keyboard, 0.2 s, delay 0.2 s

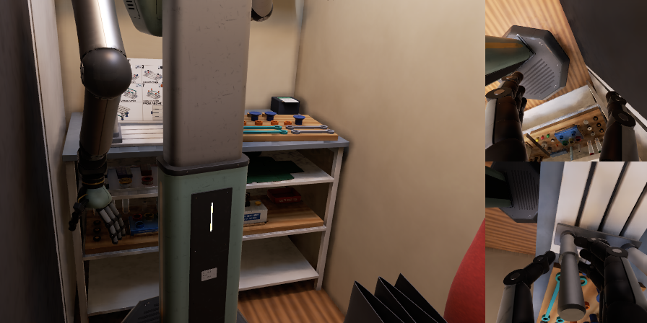R -189 383 1510, 1 100 1, -57 0 82, 38, tips 0 -26 145, 23 21 145, 0 30 147, -23 22 145. L -390 630 1028, -2 100 -1, -98 -1 22, 126, tips 0 76 145, 23 -74 147, 0 -74 147, -23 -74 147. Base. Camera 1301, 2 35 94, 100 -6 0

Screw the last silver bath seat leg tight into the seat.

R> f1 w1 q2 z2 index 0 1 1
